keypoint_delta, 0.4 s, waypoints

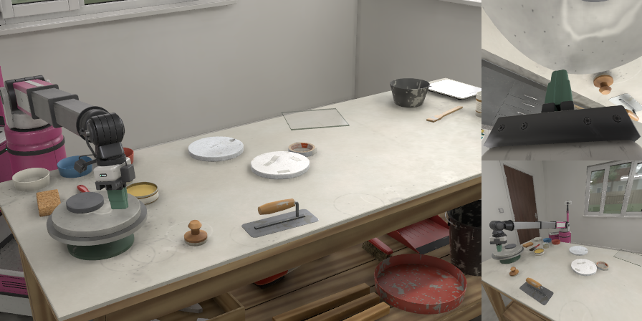R -319 682 1356, 9 99 -15, 27 12 95, 0. Camera 822, -2 39 92, 100 4 0

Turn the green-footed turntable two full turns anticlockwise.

R500511500499500496501501505
